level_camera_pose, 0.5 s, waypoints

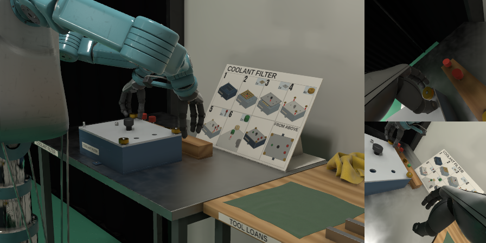R 22 364 1369, 0 100 0, 47 0 89, 49, tips 16 15 124, 23 79 125, 6 79 125. L -168 402 1741, 0 100 0, 72 0 -69, 45, tips 15 -17 125, 24 -77 125, 6 -77 126. Base. Camera 511, 0 24 97, 100 0 0
R506591592500600500547500589049t500500500i500500500m500500500 L458601685500600500572500431045t500500500i500500500m500500500 B500500500

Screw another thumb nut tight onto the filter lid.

R505591592500600500547500589048t501500500 L458601685500600500593500462046
